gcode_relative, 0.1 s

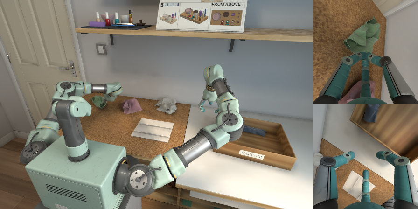R 569 -443 188, 34 -8 -94, -94 3 -34, 59, tips 0 -38 146, 33 19 146, -33 19 146. L 688 282 89, 49 61 -63, 39 49 78, 0, tips 0 6 148, 6 -2 148, -8 -6 149. Base. Camera -332 -365 666, 85 22 -47, 25 -97 1

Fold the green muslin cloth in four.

T1 G91 G1 X-6.2 Y15.9 Z0.7 A2.6 B0.2 C0.6 S58.9
T2 G91 G1 X-6.4 Y-1.9 Z9.4 A0.2 B-0.7 C-1.4 S16.5
